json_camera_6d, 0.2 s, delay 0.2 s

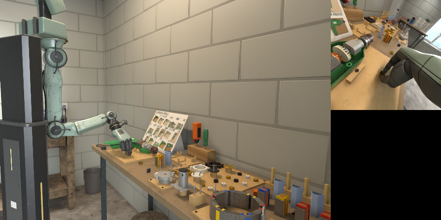R -239 274 1458, 15 98 16, 60 4 -80, 2, tips 20 41 148, 22 72 150, 8 52 83, -13 48 73. Base. Camera 431, 1 -100 -9
{"arm": {"position": [-0.239, 0.274, 1.458], "rotation": [0.784, -0.215, 0.583, 0.603, 0.040, -0.797], "gripper": 0.002, "thumb": [0.020, 0.041, 0.148], "index": [0.022, 0.072, 0.150], "middle": [0.008, 0.052, 0.083], "ring": [-0.013, 0.048, 0.073]}, "base": [0.000, 0.000, 0.000]}

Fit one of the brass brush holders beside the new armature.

{"arm": {"position": [-0.237, 0.257, 1.464], "rotation": [0.765, -0.217, 0.606, 0.627, 0.039, -0.778], "gripper": 0.001, "thumb": [0.021, 0.052, 0.145], "index": [0.023, 0.062, 0.147], "middle": [0.008, 0.053, 0.077], "ring": [-0.013, 0.050, 0.069]}, "base": [0.000, 0.000, 0.000]}
